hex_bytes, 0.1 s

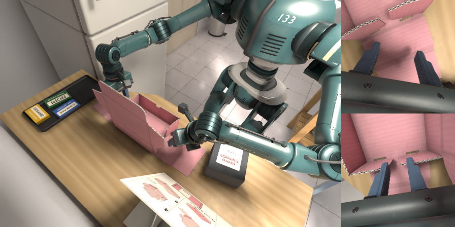R -154 571 505, 13 98 -14, -58 -3 -81, 29. L 64 587 347, -27 91 31, 93 16 32, 60. Base. Camera 647, 4 78 63, 100 -6 0

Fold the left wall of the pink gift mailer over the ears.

800800800800800800B9B7B383F7B378D7819BB74D800800800
